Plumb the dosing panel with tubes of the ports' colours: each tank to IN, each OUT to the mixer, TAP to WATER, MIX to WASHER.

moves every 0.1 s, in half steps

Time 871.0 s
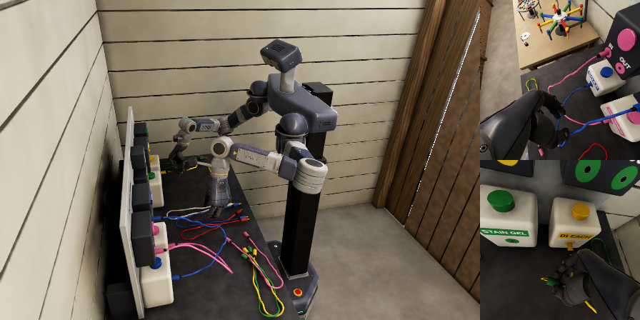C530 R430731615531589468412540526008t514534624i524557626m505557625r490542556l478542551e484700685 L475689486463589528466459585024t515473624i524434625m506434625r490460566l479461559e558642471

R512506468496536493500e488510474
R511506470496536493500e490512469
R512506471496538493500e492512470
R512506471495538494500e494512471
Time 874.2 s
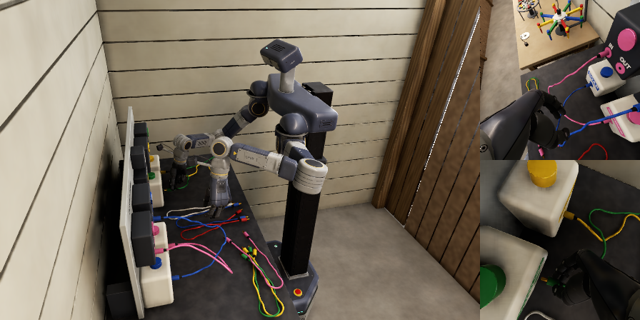C530 R423738587484576437488562577008t513534624i524557626m505557625r490542556l478542551e478707657 L475689486463589528466459585024t515473624i524434625m506434625r490460566l479461559e558642471

R486498499501502502500
R490494498501504504500
R493494498502506506500
R494492500502506506500
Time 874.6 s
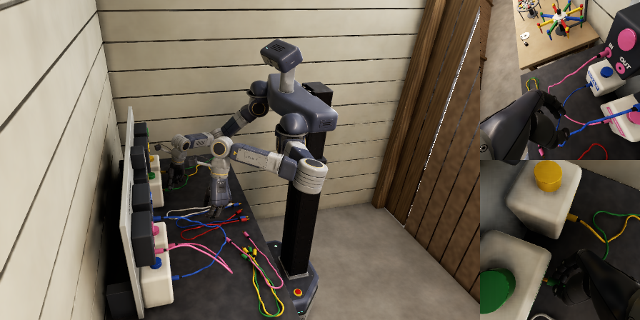C530 R420737586481576438489561579008t513534624i524557626m505557625r490542556l478542551e476705656 L475689486463589528466459585024t515473624i524434625m506434625r490460566l479461559e558642471

R494494500501504504500
hold
hold
R493496498t505525491i497486495m500488495r500501500
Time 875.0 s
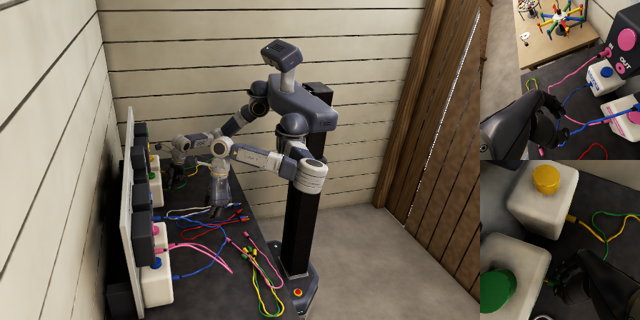C530 R420737586480577439489560579008t512535624i524556626m505557625r490542556l478542551e475705656 L475689486463589528466459585024t515473624i524434625m506434625r490460566l479461559e558642471

R487496498t506527489i497486494m500487494
R485496497i497485494
R486496496t506527489i496485494m500486493
R486496496
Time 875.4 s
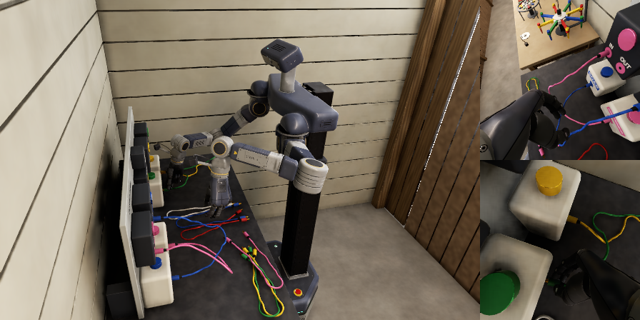C530 R419737586480577440490560580006t511535624i525555626m505558626r490543556l478542551e475704655 L475689486463589528466459585024t515473624i524434625m506434625r490460566l479461559e558642471

hold
hold
R497498500t507529487i497484493m500485492
R504498505500500500500t508530487
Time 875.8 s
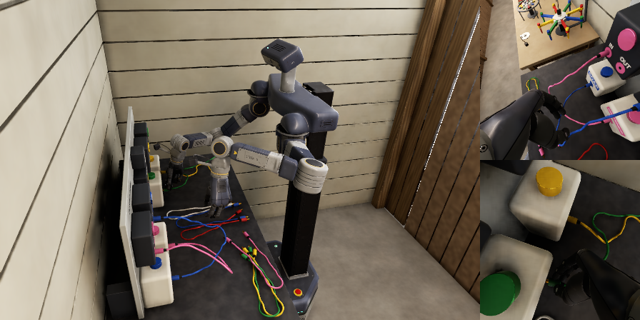C530 R419736586480577439490560579006t511535624i524555626m505558625r490543556l478542551e475704655 L475689486463589528466459585024t515473624i524434625m506434625r490460566l479461559e558642471

R504500505t506522491i498490495m501489494r500499502l500499501
Rt504507497i499501498m501499498r500499504l501499503
Rt504496500i499508500m501506500r500497507l501497506
Rt503494500i499509500m500507500r500498507l501498507
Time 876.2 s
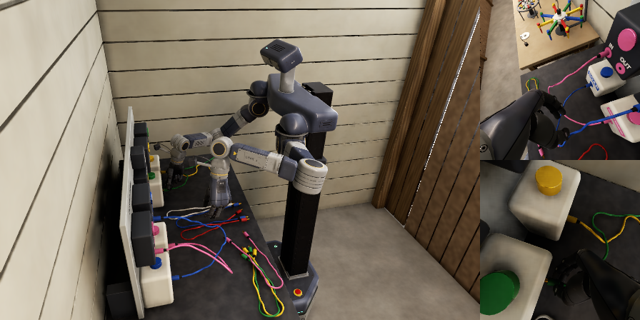C530 R419737586480577440490560580008t512535624i525556625m506559625r490542559l478541553e475705655 L475689486463589528466459585024t515473624i524434625m506434625r490460566l479461559e558642471

Rt503494501i499509501m500506501r500499505
Ri499504500m500503500
Rt500499500i500501500m500501500r500500502l500500501
R504498502i500499500m500499500
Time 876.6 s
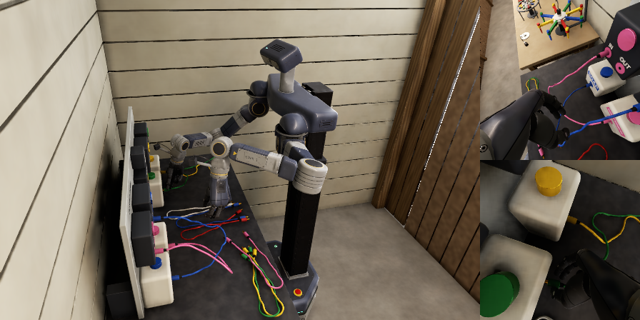C530 R419737587480577440490560580022t516528624i523565625m506565625r490540565l479539559e475705655 L475689486463589528466459585024t515473624i524434625m506434625r490460566l479461559e558642471

R511500501498502501500t499501500
R518502500496504501500t500502500i500498500m500498500
R525504502493504498500t500507498i500497499m500497498r500500499
R528504502493504498500t500502500i500498500m500499500r500501500
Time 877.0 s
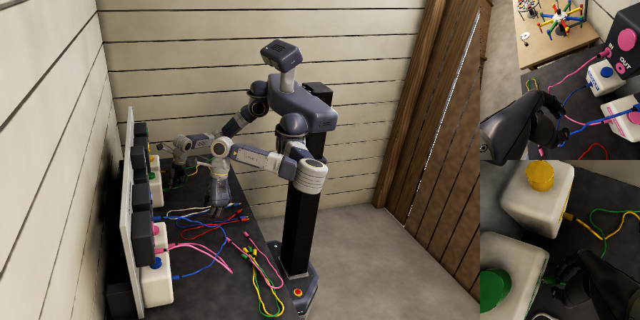C530 R421737586479576439491561579019t515530624i524564625m506564625r490540566l478539559e478707656 L475689486463589528466459585024t515473624i524434625m506434625r490460566l479461559e558642471

R518504500494502500500t501508498i499497499m500496499r500500499
R507504499t502516495i499492498m500492497r500500497l501501498
R502502499497500500500t500498500i500501500m500501500r500500501l501500500
Rt499492502i501503501r500500501l500500501
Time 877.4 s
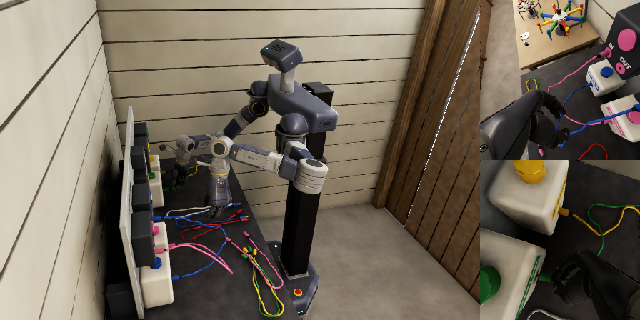C530 R424738586478574436493564576004t516540622i523559624m506558623r490540564l479539558e480709656 L475689486463589528466459585024t515473624i524434625m506434625r490460566l479461559e558642471

Rt499489503m500505502
Rt499499502i500499501m500498501
Rt500504501i500496501
Rt500506500i500495500m500495500
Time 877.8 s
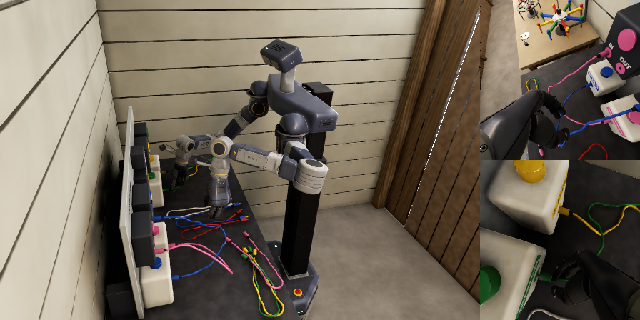C530 R424738586479574436493564576015t515532625i524562625m506561625r490540566l478539560e480709656 L475689486463589528466459585024t515473624i524434625m506434625r490460566l479461559e558642471

Rt500506500i500494500m500495500
Rt500506500i500498500m500495500
Rt500505500m500495500
R501498502t500506500m500495500
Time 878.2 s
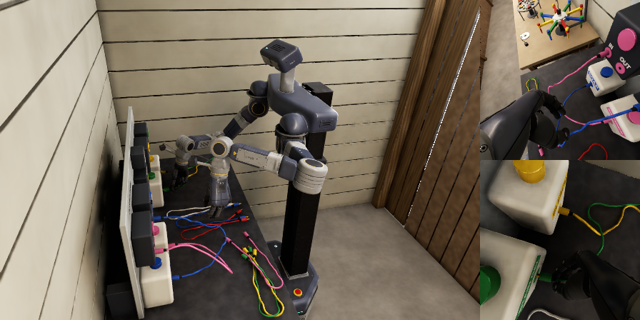C530 R424738586479574436493564576002t515540625i524558626m506555625r490540566l478539560e480709656 L475689486463589528466459585024t515473624i524434625m506434625r490460566l479461559e558642471

Rt500506500i500499499m500495500
Rm500495500
Rt500505499m500494499
Rt501512496i499491498m499493497r500500499l501500499
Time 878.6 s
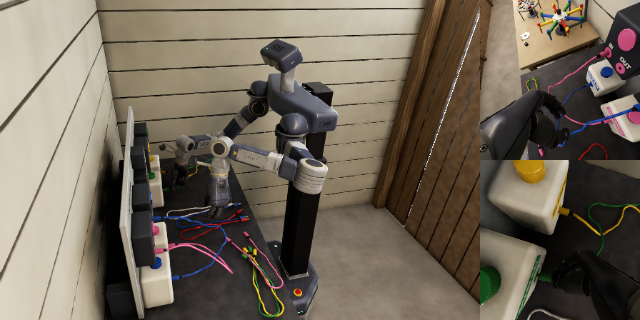C530 R424738586479574436493564576000t515542626i524559626m506552627r490540566l478539560e480709656 L475689486463589528466459585024t515473624i524434625m506434625r490460566l479461559e558642471

Rt502518493i498488497m499490495r500500497l501500497
hold
Rt502518493i497489496m499491495r500500497l501500497
R498498501t502524491i497486495m499489494r500500497l501500497
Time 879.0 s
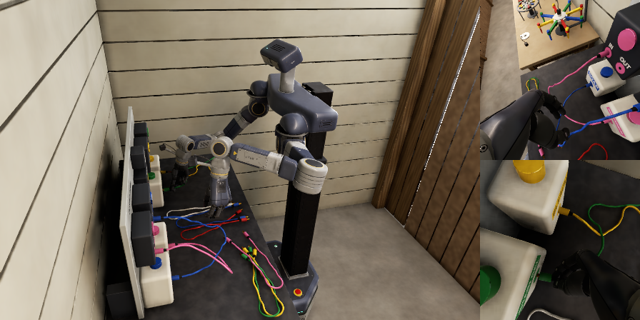C530 R424738586479574436493564576000t515544625i525557626m506550626r490540563l479539557e480709656 L475689486463589528466459585024t515473624i524434625m506434625r490460566l479461559e558642471

R492498499t503526489i496485494m499488493
R482496497t503529487i496484494m498487493r500500497l500500498e482484497
R470494496t504534484i495481492m497484491r500501497l500500498
R465492496t506537481i496478491m499482490l500500498
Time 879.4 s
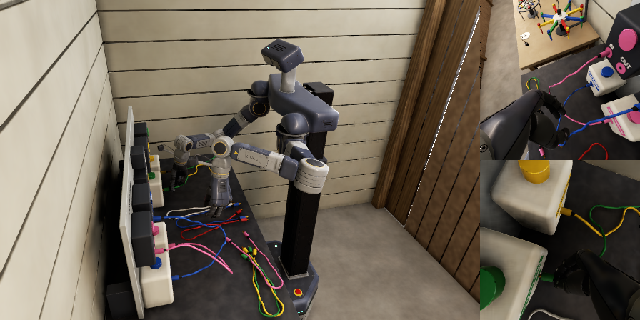C530 R423738585480574436493564577000t514545625i523557626m507550626r490540559l479539553e478707656 L476689486463589528466459585024t515473624i524434625m506434625r490460566l479461559e558642471

R459492495t507540477i496476489m497480487r500501498l500501498
R459492495t507544474i496474488m497478486r500501498
Rt508545473i497473487m497478485
R462494498r499501499l500501499
